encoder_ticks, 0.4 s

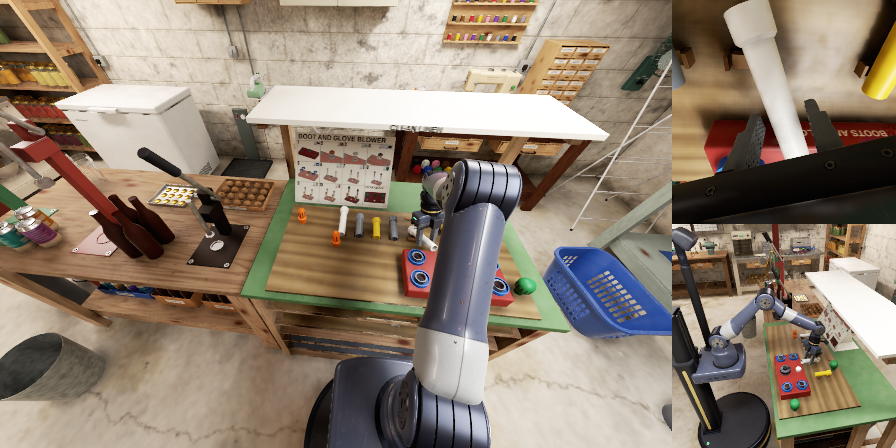R joints 8 56 62 -8 75 -28, 567 -103 62, -25 -10 -96, 38 -93 0, 44. Torso joints 518. Base. Camera 21 162 703, 68 8 -73, 11 -99 0
2141,2682,2758,1957,2906,1735,44,518,0,0,2048

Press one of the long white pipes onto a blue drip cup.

2141,2685,2762,1956,2899,1736,4,518,0,0,2048
